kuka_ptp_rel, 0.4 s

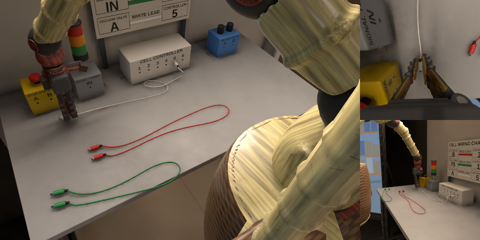R joints -27 58 23 58 0 41 -64, 676 334 38, 0 0 -100, -100 -1 0, 13. Torso joints 409. Base. Camera -58 388 729, 56 -39 -73, -51 -85 7

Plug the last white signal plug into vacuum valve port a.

PTP_REL {A1 -0.07, A2 -2.30, A3 -0.10, A4 1.32, A5 0.00, A6 1.11, A7 0.07}
GRIP(0.0)
